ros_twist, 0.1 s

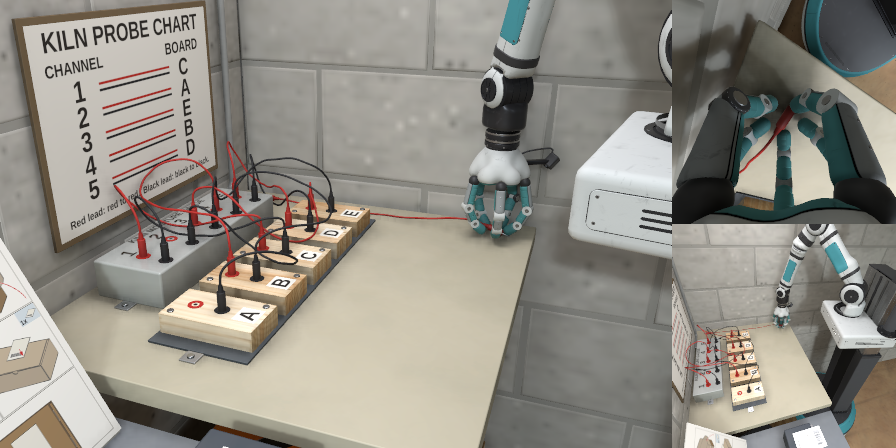R 379 -222 18, -1 0 -100, 21 98 0, 34, tips 0 -25 146, 23 -7 146, 15 20 146, -15 20 147, -23 -8 146. Base. Camera 34 858 468, 50 -78 -38, -84 -54 0

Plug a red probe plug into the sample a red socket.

twist: {linear: {x: -0.003, y: -0.002, z: -0.011}, angular: {x: 0.00, y: 0.00, z: 0.00}}
gripper: {position: 0.034}
thumb: {thumb_x: 0.000, thumb_y: 0.000, thumb_z: 0.000}
index: {index_x: 0.000, index_y: 0.000, index_z: 0.000}
middle: {middle_x: 0.000, middle_y: 0.000, middle_z: 0.000}
ring: {ring_x: 0.000, ring_y: 0.000, ring_z: 0.000}
little: {little_x: 0.000, little_y: 0.000, little_z: 0.000}
cmd_vel: {linear: {x: 0.000, y: 0.000}, angular: {z: 0.00}}
